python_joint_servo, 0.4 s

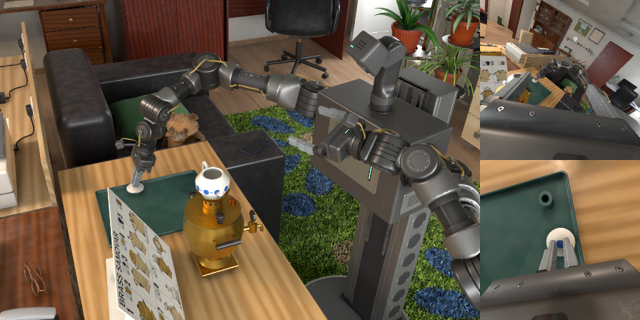R joints 102 60 -121 81 -54 -1 -58, 599 -550 45, 33 -6 -94, -18 -98 0, 14. L joints 98 51 -45 142 -39 -1 -32, 362 59 503, 25 -97 -7, -93 -26 28, 110. Torso joints 642. Base. Camera 1052 829 1094, -45 -70 -56, -84 54 1
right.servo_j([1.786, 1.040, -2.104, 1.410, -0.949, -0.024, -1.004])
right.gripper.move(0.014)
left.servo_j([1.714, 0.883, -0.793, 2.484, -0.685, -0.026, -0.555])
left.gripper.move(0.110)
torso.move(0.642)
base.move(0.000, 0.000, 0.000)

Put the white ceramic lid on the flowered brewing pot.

right.servo_j([1.963, 1.047, -2.048, 1.499, -1.153, 0.016, -0.998])
right.gripper.move(0.000)
